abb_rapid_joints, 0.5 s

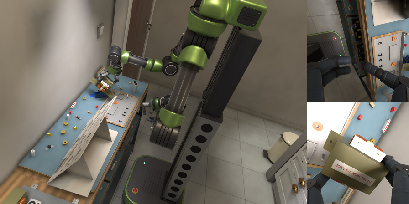R joints -19 10 90 -13 -112 -19, 555 -86 148, 42 14 -90, 71 57 42, 82, tips 0 -54 144, 12 46 148, -12 45 147. L joints -94 -44 125 -61 -79 -93, 219 100 142, 34 0 -94, 90 -27 33, 25, tips 0 22 129, 12 -21 130, -12 -21 130. Torso joints 832. Base. Camera 135 1051 1021, 6 -78 -62, -95 -23 21
T_ROB_R: MoveAbsJ [-18.6,10.5,90.5,-12.7,-112.4,-19.0], vmax, fine, tool0;
T_ROB_R: g_MoveTo 82.2;
T_ROB_R: Set_thumb [0.0,-53.7,144.4];
T_ROB_R: Set_index [11.5,45.8,147.6];
T_ROB_R: Set_middle [-11.5,45.3,147.2];
T_ROB_L: MoveAbsJ [-94.1,-43.6,125.2,-60.7,-79.1,-92.8], vmax, fine, tool0;
T_ROB_L: g_MoveTo 25.1;
T_ROB_L: Set_thumb [0.0,21.6,129.1];
T_ROB_L: Set_index [11.5,-20.7,130.5];
T_ROB_L: Set_middle [-11.5,-20.5,130.5];
Set_torso [832.0];
Set_base [0.0,0.0,0.0];

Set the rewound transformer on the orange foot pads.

T_ROB_R: MoveAbsJ [-28.7,11.0,91.4,-28.3,-113.9,-45.4], vmax, fine, tool0;
T_ROB_R: g_MoveTo 67.3;
T_ROB_R: Set_thumb [0.0,-6.2,134.6];
T_ROB_R: Set_index [11.5,11.0,139.9];
T_ROB_R: Set_middle [-11.5,10.8,139.6];
T_ROB_L: MoveAbsJ [-94.8,-43.6,125.0,-60.8,-79.7,-92.3], vmax, fine, tool0;
T_ROB_L: g_MoveTo 25.3;
T_ROB_L: Set_thumb [0.0,21.8,128.6];
T_ROB_L: Set_index [11.5,-20.8,130.4];
T_ROB_L: Set_middle [-11.5,-20.4,130.9];
Set_torso [833.1];
Set_base [-0.1,0.2,0.0];
